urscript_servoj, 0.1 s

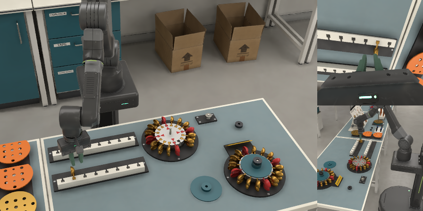R joints 16 45 78 0 57 151, 567 -214 79, 0 1 -100, 23 -97 -1, 21. Torso joints 484. Base. Camera 1700 -256 1313, -72 23 -65, 27 96 3
servoj([0.2811, 0.7935, 1.3544, 0.0066, 0.9950, 2.6269])
rq_move(207)
set_torso([0.484])
set_base([0.000, 0.000, 0.0000])

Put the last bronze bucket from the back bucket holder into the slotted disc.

servoj([0.3118, 0.8463, 1.3371, -0.0017, 0.9568, 2.8013])
